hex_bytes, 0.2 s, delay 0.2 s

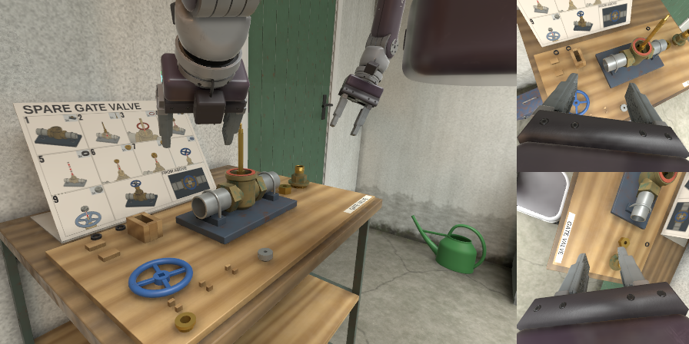R 226 87 786, -39 90 -17, -92 -38 12, 48. L -87 63 436, -24 71 66, 94 0 34, 78. Base. Camera 297, 0 26 96, 100 -2 0

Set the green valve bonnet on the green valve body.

74B84989E8CD81E6697CE7FF8027FC8008008002B4800800800
